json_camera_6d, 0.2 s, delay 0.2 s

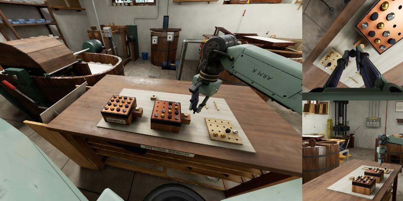R 207 31 461, 1 77 64, -57 -52 64, 18. Base. Camera 486, 0 -77 -64
{"arm": {"position": [0.207, 0.031, 0.461], "rotation": [-0.823, 0.366, -0.434, -0.567, -0.523, 0.636], "gripper": 0.018}, "base": [0.000, 0.000, 0.000]}

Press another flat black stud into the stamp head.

{"arm": {"position": [0.110, 0.014, 0.476], "rotation": [-0.823, 0.363, -0.437, -0.568, -0.527, 0.633], "gripper": 0.000}, "base": [0.000, 0.000, 0.000]}
